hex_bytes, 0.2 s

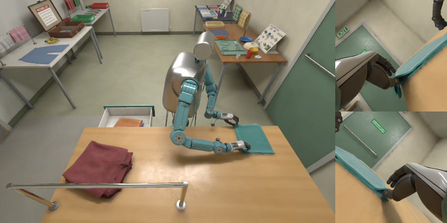R 535 958 559, 72 69 3, 69 -72 3, 20, tips 15 29 125, 21 64 126, 4 64 126. L 536 958 790, 71 69 -14, -68 72 14, 19, tips 15 -30 125, 21 -64 126, 4 -64 126. Base. Camera 1793, 0 72 70, 100 1 0

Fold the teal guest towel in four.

7FA7CE7AB800800800BC48007F480580080C80780080A80781682D7B4800800800BC97FF8137FF8007EA8038007F47FF800800800
